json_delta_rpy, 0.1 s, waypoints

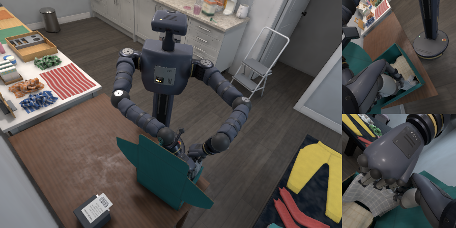R 669 174 217, 21 10 -97, 47 86 20, 0, tips 18 39 124, 22 52 126, 5 48 125, -13 47 121, -28 48 109. L 576 224 217, 11 17 -98, 47 86 20, 0, tips 14 -38 124, 22 -50 126, 7 -50 126, -12 -47 122, -27 -49 109. Base. Camera 1125 52 1057, -71 2 -71, -9 99 11

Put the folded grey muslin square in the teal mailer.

{"right": {"position": {"x": -6.9, "y": -14.5, "z": -7.3}, "rotation": {"roll": -2.7, "pitch": 1.1, "yaw": -0.1}, "thumb": {"thumb_x": 3.4, "thumb_y": 38.3, "thumb_z": -22.4}, "index": {"index_x": -4.0, "index_y": -25.4, "index_z": -13.2}, "middle": {"middle_x": 0.2, "middle_y": -9.8, "middle_z": -5.6}, "ring": {"ring_x": 0.0, "ring_y": 0.2, "ring_z": 0.0}, "little": {"little_x": 0.2, "little_y": 0.8, "little_z": 0.0}}, "left": {"position": {"x": -7.4, "y": -13.2, "z": -6.3}, "rotation": {"roll": -3.2, "pitch": 1.2, "yaw": 0.0}, "thumb": {"thumb_x": 6.1, "thumb_y": -38.9, "thumb_z": -22.1}, "index": {"index_x": -3.2, "index_y": 24.0, "index_z": -12.4}, "middle": {"middle_x": -2.3, "middle_y": 11.3, "middle_z": -6.4}, "ring": {"ring_x": 0.2, "ring_y": 0.1, "ring_z": -0.4}, "little": {"little_x": 0.0, "little_y": -0.7, "little_z": 0.0}}}
